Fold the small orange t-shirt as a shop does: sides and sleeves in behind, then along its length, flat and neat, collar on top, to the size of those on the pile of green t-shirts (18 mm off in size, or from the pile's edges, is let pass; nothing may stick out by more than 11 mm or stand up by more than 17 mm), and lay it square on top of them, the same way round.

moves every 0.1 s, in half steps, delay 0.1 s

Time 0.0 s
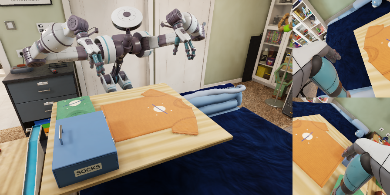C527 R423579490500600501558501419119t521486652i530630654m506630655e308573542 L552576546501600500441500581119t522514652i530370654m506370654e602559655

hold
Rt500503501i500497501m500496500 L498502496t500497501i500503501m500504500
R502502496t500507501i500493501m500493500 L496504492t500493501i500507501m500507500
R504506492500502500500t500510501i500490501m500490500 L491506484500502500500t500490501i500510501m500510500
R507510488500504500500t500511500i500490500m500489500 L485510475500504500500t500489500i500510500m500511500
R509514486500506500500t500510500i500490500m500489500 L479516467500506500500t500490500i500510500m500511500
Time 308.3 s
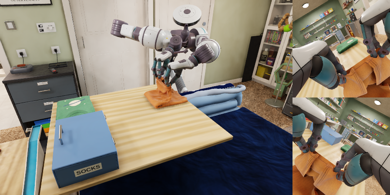C527 R511603522476593472427464442000t522548653i536562654m506561653e443540605 L525603490463593498590536524000t520455654i529438655m505438653e606575598

R488494495496500508500e506482506 L490494496498498508500e504482500
R484492495494500508500e502488506 L490492494496498510500e504488498
R482492495492500508500 L486494495495498512500e504502498
R486496493494500508500e498500502 L486498495498500510500e500506500
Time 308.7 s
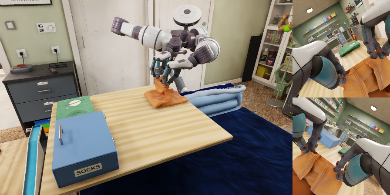C527 R508602521471590468429458443000t522548653i536562654m506561653e444537606 L522601489458591495588542523000t520455654i529438655m505438653e606573598

R492498496496500506500 L490498496498500508500
R494504500
hold
hold
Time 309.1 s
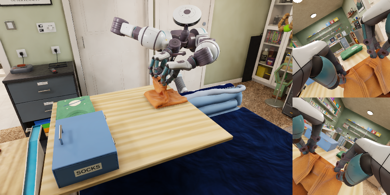C527 R506601520468588465431453445000t522548653i536562654m506561653e443537606 L519600488453588494585547523000t520455654i529438655m505438653e607574598

hold
hold
hold
hold
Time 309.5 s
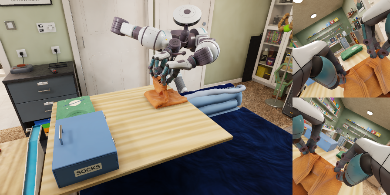C527 R506601520468588465431453445000t522548653i536562654m506561653e443537606 L519600489453588494585547523000t520455654i529438655m505438653e607574598

R500500500
hold
B500498500
B500493500
B501487500
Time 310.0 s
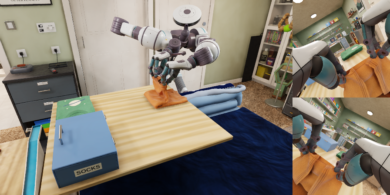C527 R505601520468588465431453445000t522548653i536562654m506561653e443537606 L519600488453588494585547523000t520455654i529438655m505438653e606574598

B501481500
B501476500
B501471500
B502468500
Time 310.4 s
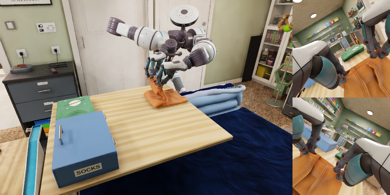C527 R497601517468588465431453445000t522548653i536562654m506561653e436537603 L511600485453588494585547523000t520455654i529438655m505438653e600574595

B502465500
B502464499
B501463500
B501464500
